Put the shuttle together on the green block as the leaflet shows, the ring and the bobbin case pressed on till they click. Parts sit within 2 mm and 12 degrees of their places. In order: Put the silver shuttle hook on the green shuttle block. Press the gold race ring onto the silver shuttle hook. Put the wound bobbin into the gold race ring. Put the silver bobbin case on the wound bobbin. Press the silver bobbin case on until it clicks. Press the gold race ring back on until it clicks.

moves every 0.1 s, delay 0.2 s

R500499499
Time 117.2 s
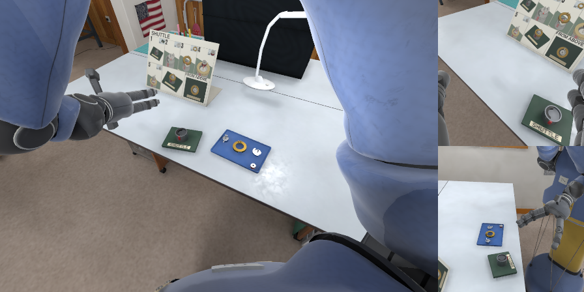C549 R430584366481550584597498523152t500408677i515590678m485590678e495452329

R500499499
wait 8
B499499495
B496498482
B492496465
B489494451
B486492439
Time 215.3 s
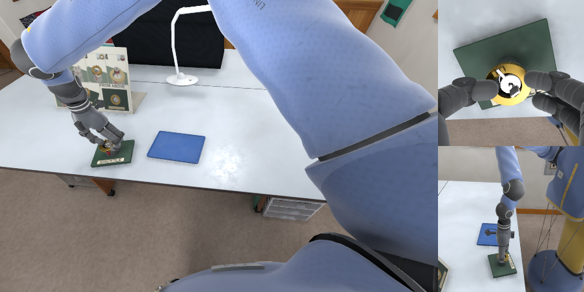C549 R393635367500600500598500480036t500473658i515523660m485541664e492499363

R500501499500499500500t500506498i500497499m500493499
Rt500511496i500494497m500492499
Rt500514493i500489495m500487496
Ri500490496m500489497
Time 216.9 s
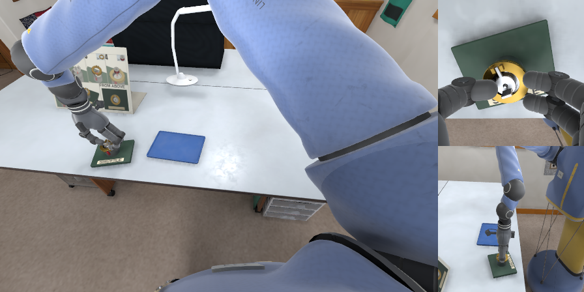C549 R394636367500600500598500482031t500473658i515525659m485526660e492499363

R497497500t500491503i500507503m500508504
R499495501t500503500i500495499m500503502
R499495500t500507499i500491498
R499495500t500506499
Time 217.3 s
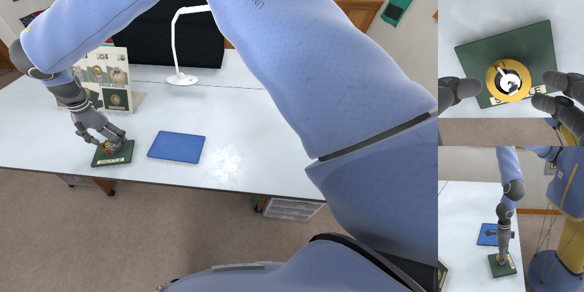C550 R393635367500600500598500483062t500455663i515543665m485537664e492499362

R499496500
R499497500
hold
R500498499
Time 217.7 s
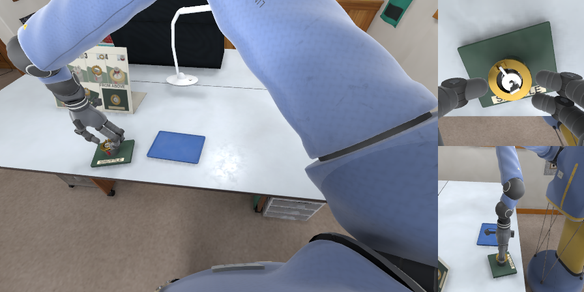C550 R392634368500600500598500483054t500461663i515538664m485537664e492498362

hold
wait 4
R499500499
hold
hold
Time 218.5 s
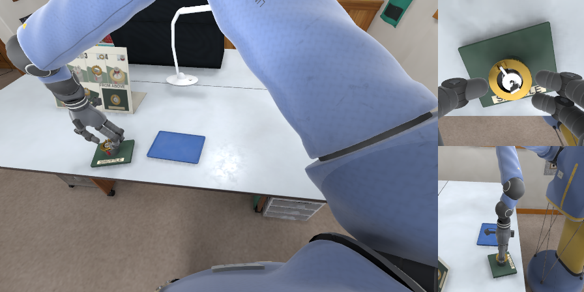C550 R392634368500600500598500483054t500461662i515537664m485537664e492498362

hold
R500500500499499497500
R499502500498498494500
R498504500498497492500e474511489
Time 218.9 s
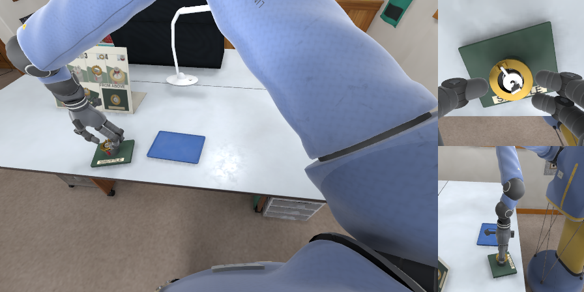C550 R392634368501600499599498483054t500461662i515537664m485537664e490498361

R498504499498497491500e473518490
R499504499498498493500e478516492
R500504499499499496500e485510494
R500501499500499498500e491505496
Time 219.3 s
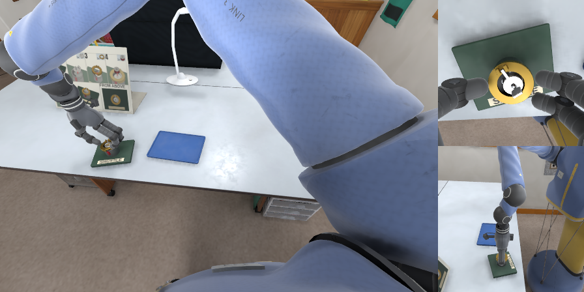C550 R392636368513599496598487487054t500461662i515537664m485537664e482503358

hold
R501499499
hold
Rt500500501
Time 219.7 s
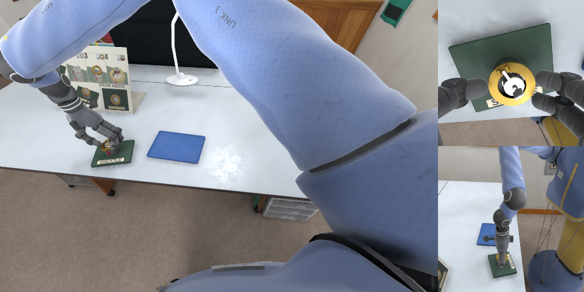C549 R392637368514599496598485488054t500461662i515537664m485537664e480504357

hold
hold
R500500499t500501499
Rt500501500i500495496m500495496
Rt500499500
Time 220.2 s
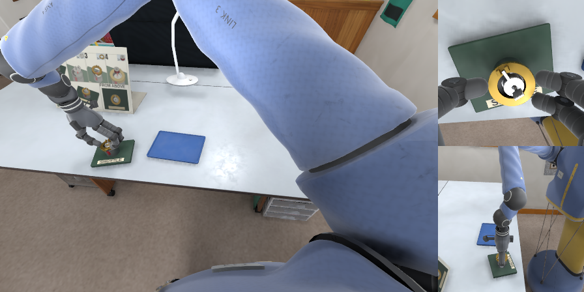C550 R392637368514599496598485488054t500461663i515537664m485537664e480504357

Rt500499500i500501500m500495497
Rt500504498i500500501m500500501
Rm500501502
Rt500506497i500496498m500499500
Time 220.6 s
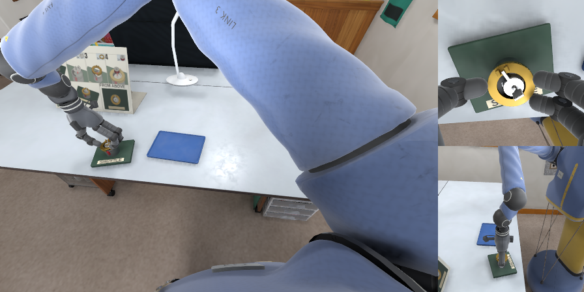C550 R392637368514599496598485488051t500461662i515536662m485534661e479504357

Rt500504498
hold
Rm500498499
R500499499500501500500
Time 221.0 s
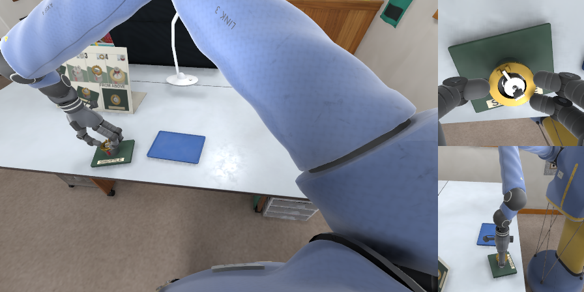C549 R392637368514599496598485488048t500464661i515535661m485534661e479504357

R500498499500503500500
R501498499501506501500
R502499499502508502500
R502499499502510503500
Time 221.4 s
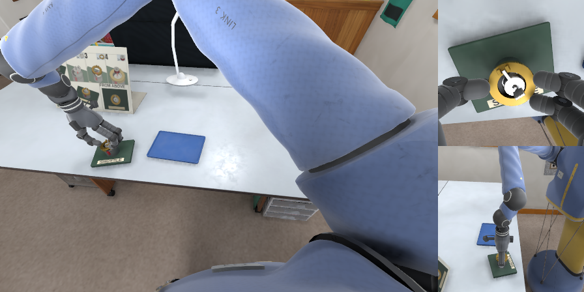C549 R392637368514599496598486484048t500464660i515534661m485534661e480504357

R501499499502510503500
R502499499502509502500
R502499498502507502500
R500499498501504502500t500503499i500496498m500497499
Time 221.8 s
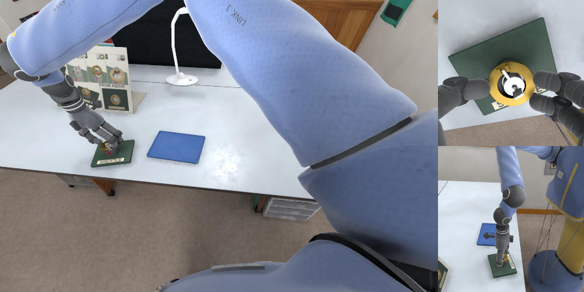C550 R392637368510600497595490470048t500464660i515534661m485534661e485505361

R500499499500502501500t500504499m500497498
hold
Rt500505498i500495498m500496498
Rt500506497m500495498
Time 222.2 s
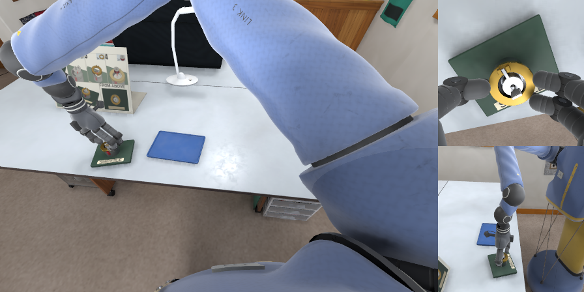C550 R392637368508600497594492466047t500464660i515534661m485534660e487506362

R501499499501500501500
R501499499501499503500t500507497i500494498m500494498
R501500499501498505500
R502500499501498505500
R502500498501499504500t500509497i500493498m500493498
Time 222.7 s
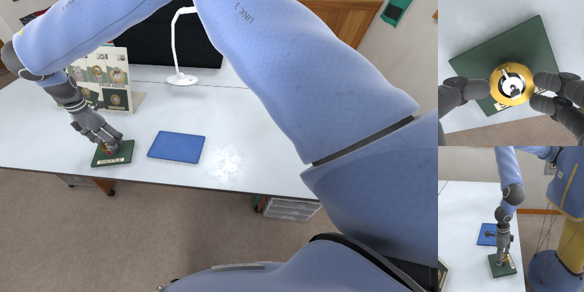C550 R392637368505600499594495467047t500464660i515534661m485534660e490506364

R501502499
R500503499t500510495i500492497m500492497
R500504499
R500506499t500511495
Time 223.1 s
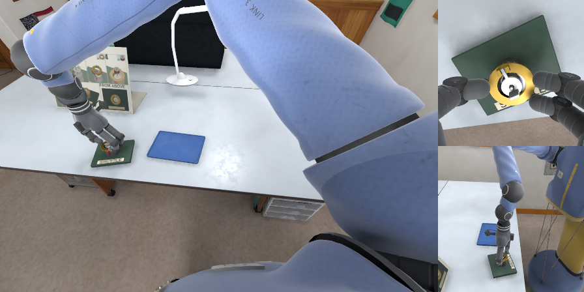C549 R392637368500600500595500468047t500464660i515534660m485533660e493506366

R500507499
R500508499t500513495i500491498m500491498
R500508499
R500508499i500489497m500489497
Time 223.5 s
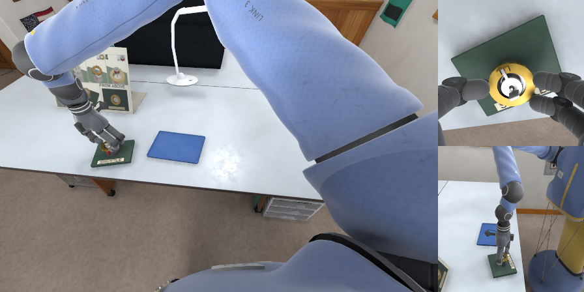C549 R392638368500600500595500468048t500464659i515534659m485534659e492506366

hold
Rt500514496i500488497
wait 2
R501504499
R501501499
R501499499
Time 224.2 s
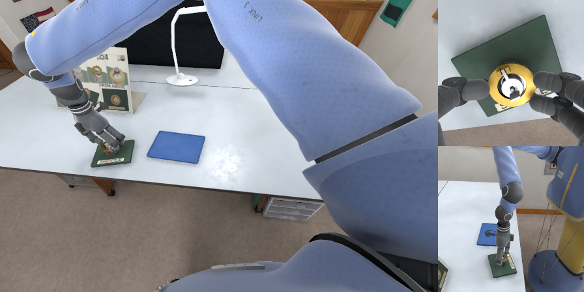C549 R392638368500600500595500468048t500464659i515534659m485534659e492506367

R501497499
hold
R500497499
hold
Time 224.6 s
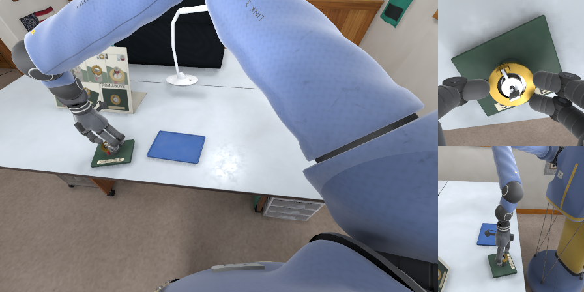C550 R392637368500600500595500468047t500464660i515534660m485533660e493506366

hold
hold
R501497499
R501496499
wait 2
Rt500511495i500491496m500491496
R501497499t500504499i500497499m500497499
Rt500499500i500501501m500501500
Rt500499503i500502504m500503501
Rt500497506i500504506m500504503
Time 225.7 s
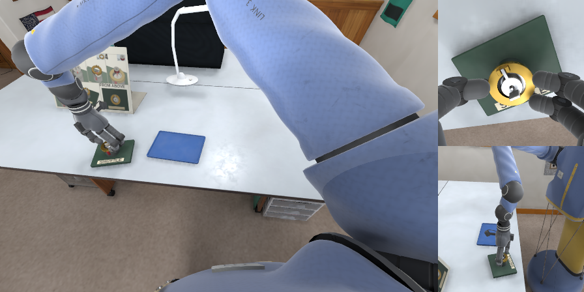C550 R393637367500600500595500468047t500464660i515533661m485533661e493506366

Rt500496506i500504505m500506506
Rt500497503m500505506
Rt500499500
Rt500501499
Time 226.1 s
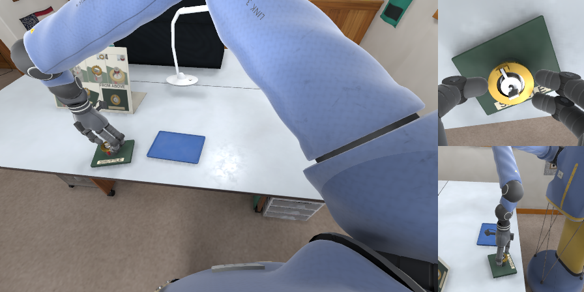C550 R393637368500600500595500468057t500460666i515538667m485539666e493505366

hold
R500500498
Rt500499500
R500500499t500499501
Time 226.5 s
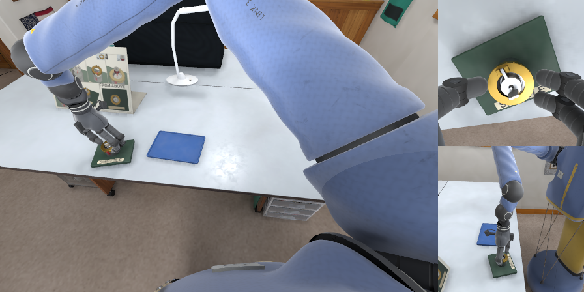C550 R393637368500600500595500468057t500460665i515539667m485540668e493506366

hold
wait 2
R500490499t500496508i500502507m500502507
R500479499501500501500
R502467498503500504500i500505507m500504507
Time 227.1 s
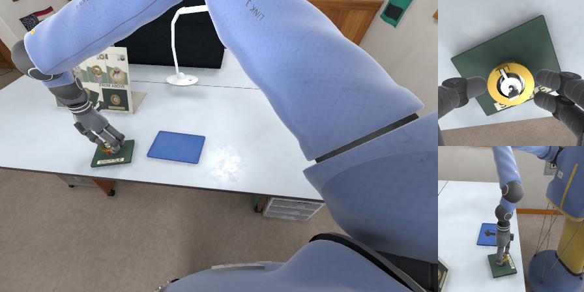C550 R393636367500600500595500468060t500458668i515539669m485541670e493505366

R504461496506500508500t500499502i500504504
R508461494510500514500
R511467492514500520500t500499501e553476512
R513472491516500523500
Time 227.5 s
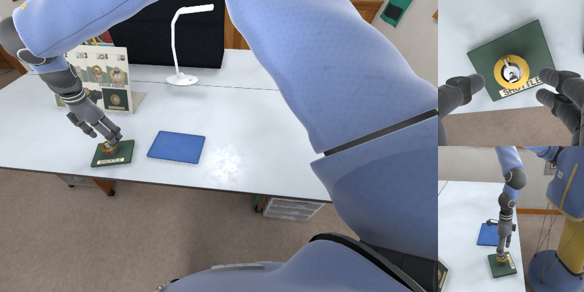C549 R394622367489599509594514469068t500454675i515545676m485545676e505495368

R513474489517500524500t500499500
R514477488516500523500
R514479487514499521500
R513482488512499516500
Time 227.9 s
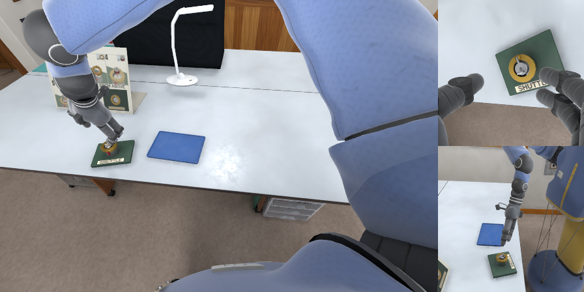C549 R398610363457585531583551476070t500453675i515545676m485545676e525488371

R511486490508500511500
R505492494504500506500
R502497498
hold
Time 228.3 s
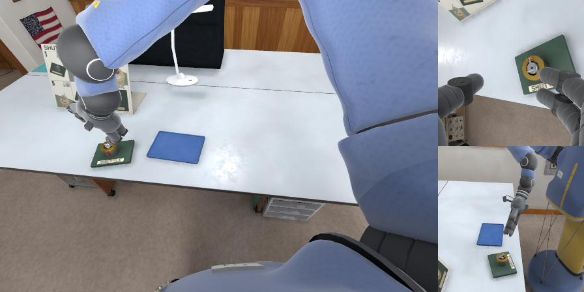C549 R403604360443571541572567484070t500453675i515545676m485545676e533487373

hold
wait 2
R498499499
R498500499
hold
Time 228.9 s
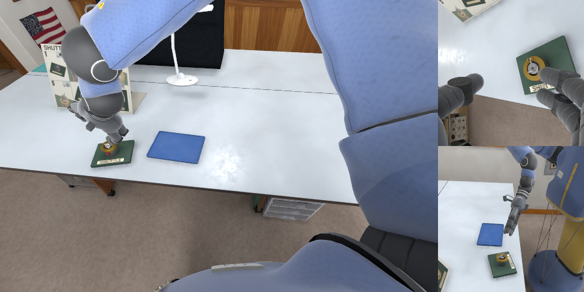C549 R403604360443571541572567484070t500453675i515545676m485545676e533487373

hold
hold
hold
hold
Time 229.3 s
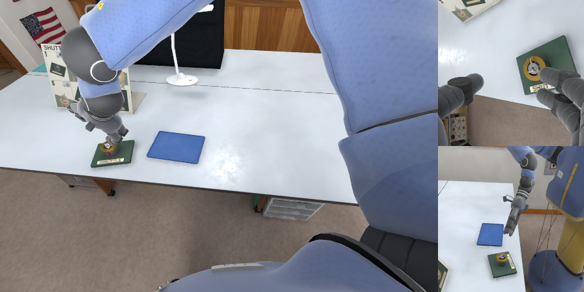C550 R403604360443571541572567484070t500453675i515545676m485545676e533487373

hold
hold
hold
hold
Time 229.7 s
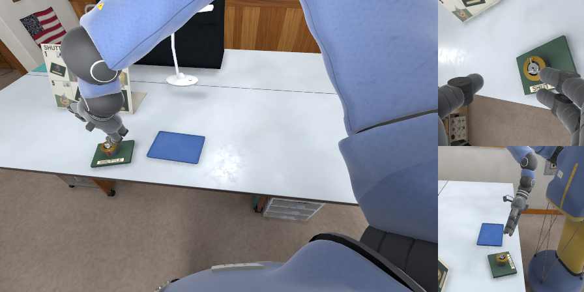C550 R403604360443571541572567484070t500453675i515545676m485545676e533487373

hold
hold
hold
hold
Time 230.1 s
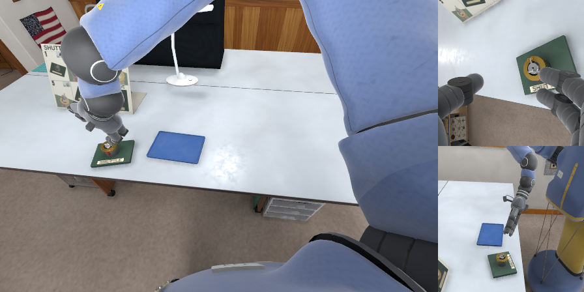C550 R403604360443571541572567484070t500453675i515545676m485545676e533487373

done
